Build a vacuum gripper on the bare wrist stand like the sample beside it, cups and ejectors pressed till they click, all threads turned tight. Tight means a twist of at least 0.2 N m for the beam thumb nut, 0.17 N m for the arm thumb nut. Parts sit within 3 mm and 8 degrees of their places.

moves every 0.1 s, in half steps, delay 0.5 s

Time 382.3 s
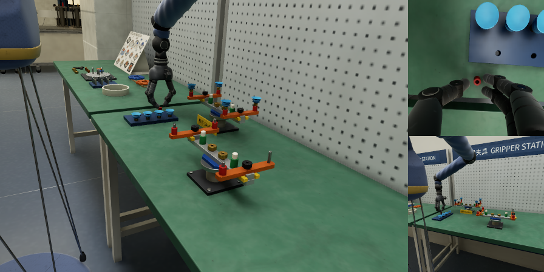C522 R454603592500600499414500449025t500476677i515523678m485523678e496469505

hold
hold
hold
Rt500505500i500495500m500495500
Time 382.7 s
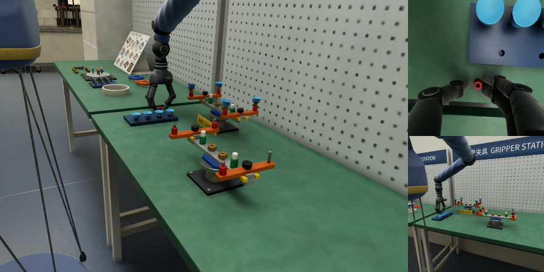C522 R454606592500600499414500449025t500476677i515523678m485523678e495472505

hold
Rt500505500i500495500m500495500
Rt500505500i500495500m500495500
Rt500505500i500495500m500495500
Rt500505500i500495500m500494500
Rt500505500i500495500m500494500
Rt500500499i500495500m500499500
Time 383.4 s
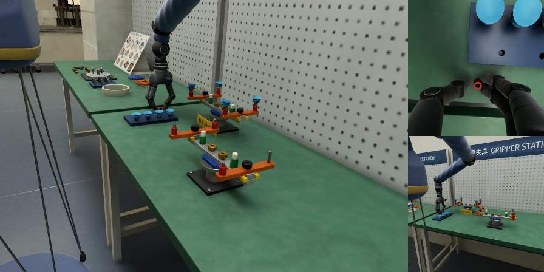C522 R454606592500600499414500449018t500479677i515520678m485520678e495472505

Rt500500499i500494499m500500499
Ri500494499
Rt500506499i500499499m500495499
Rt500509497i500498498m500493498
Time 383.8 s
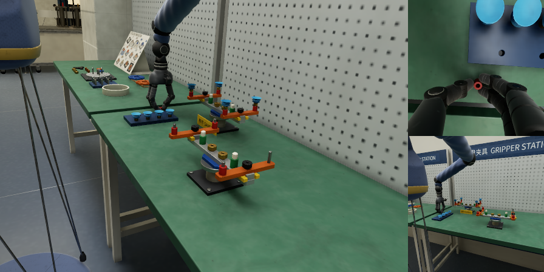C522 R454606592500600499414500449008t500484677i515515678m485515679e495472505

hold
Ri500496499
Rt500506498i500496499
hold
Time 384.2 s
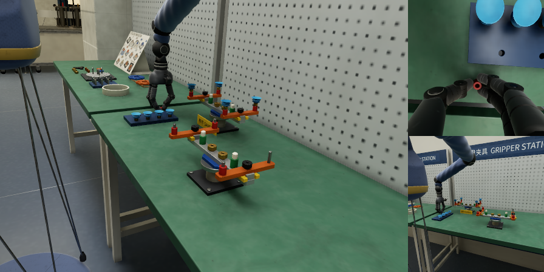C522 R454606592500600499414500449006t500483677i515511678m485514678e495472505

hold
R500474497
R503450492
R513438471e528456468
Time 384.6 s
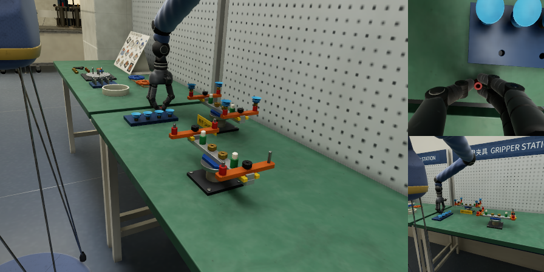C522 R454606592500600499414500449004t500486676i515512678m485514679e495472505

R527434447500500500500e541450447
R537428429e548446429
R543422420t500507497i500495498m500493497
R544422416t500508497m500492497
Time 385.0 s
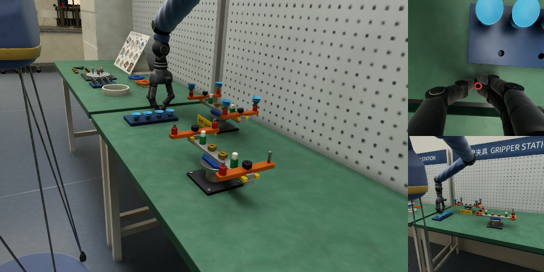C522 R454605592500600499414500449004t500486677i515511678m485514679e496471504

R543428415
R549440409i500495498
R550460402t500508497e538466398
R553478397e535474392
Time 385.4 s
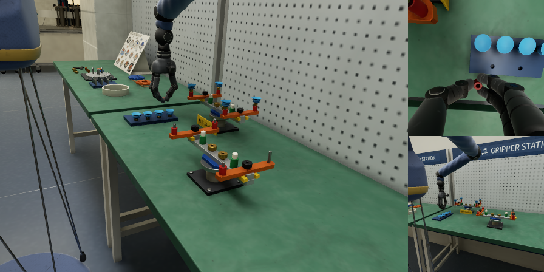C522 R459590581501600500414501449004t500486677i515511678m485514679e504460494

R556486394e531482388
R556488394e527486386
R555492392t500507497i500496498e523492382
R556490394t500506498m500494498e517490379
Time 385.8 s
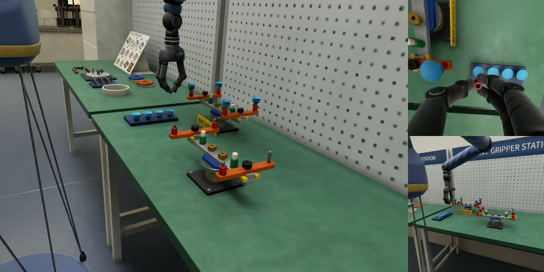C522 R470575562501600501414501449004t500486677i515511678m485513678e515449473

R555492395i500497499e511492379
R555490395e506492378
R555488395e500492378
R555490395e493494382
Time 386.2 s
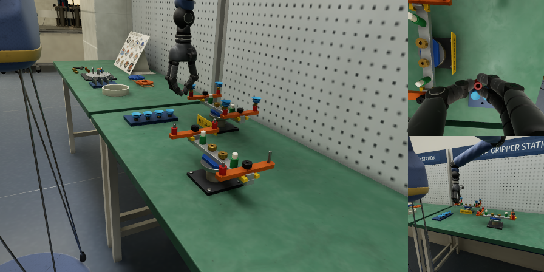C522 R483572539500600501414501449004t500486677i515511678m485513678e522444448

R556492394e487496382
R556490394e482498382
R555488395e477498381
R553492394e473504385
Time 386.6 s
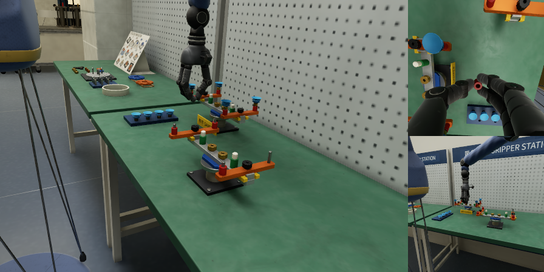C522 R495570516500600500414500449004t500486677i515511678m485514679e524441421

R556492394e467502387
R556494394e463504392
R556492394e460504397
R556492394e458506404
